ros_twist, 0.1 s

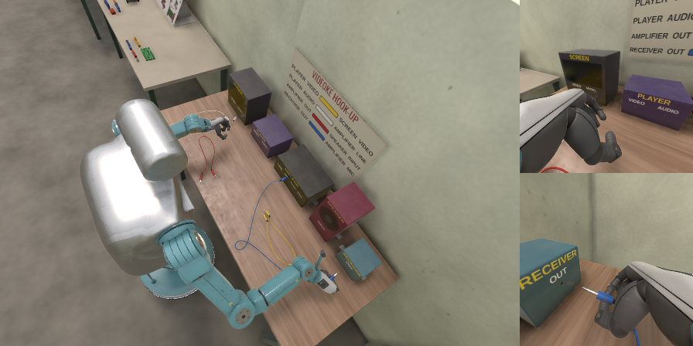R 557 -559 42, 60 3 -80, 4 -100 -1, 3, tips 17 34 106, 18 57 108, 6 45 63. L 493 278 116, 46 -45 -77, -70 -71 0, 15, tips 17 -26 106, 17 -68 108, 6 -44 74. Base. Camera 78 -458 1196, 35 37 -86, 85 -51 13

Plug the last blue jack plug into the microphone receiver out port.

right_twist: {linear: {x: 0.009, y: 0.002, z: 0.001}, angular: {x: -0.03, y: -0.02, z: -0.03}}
right_gripper: {position: 0.000}
right_thumb: {thumb_x: 0.006, thumb_y: -0.016, thumb_z: 0.007}
right_index: {index_x: 0.001, index_y: 0.017, index_z: 0.016}
right_middle: {middle_x: 0.000, middle_y: 0.000, middle_z: 0.000}
left_twist: {linear: {x: 0.000, y: 0.000, z: 0.000}, angular: {x: 0.00, y: 0.00, z: 0.00}}
left_gripper: {position: 0.015}
left_thumb: {thumb_x: 0.000, thumb_y: 0.000, thumb_z: 0.000}
left_index: {index_x: 0.000, index_y: 0.000, index_z: 0.000}
left_middle: {middle_x: 0.000, middle_y: 0.000, middle_z: 0.000}
cmd_vel: {linear: {x: 0.000, y: 0.000}, angular: {z: 0.00}}
